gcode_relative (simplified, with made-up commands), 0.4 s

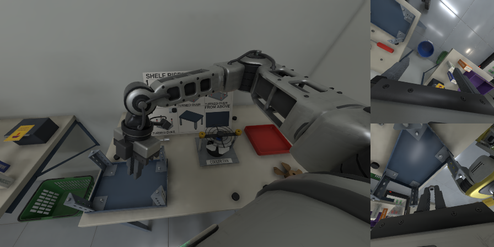R 303 29 161, -23 35 -91, -84 -54 0, 12. L 449 350 309, 0 0 -100, 0 100 0, 110. Base. Head -26 46. Camera 113 -35 499, 63 -30 -72, -44 -90 0

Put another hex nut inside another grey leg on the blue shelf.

T1 G91 G1 X18.5 Y79.2 Z-31.5 A-0.2 B-0.2 C-0.5 S0.1
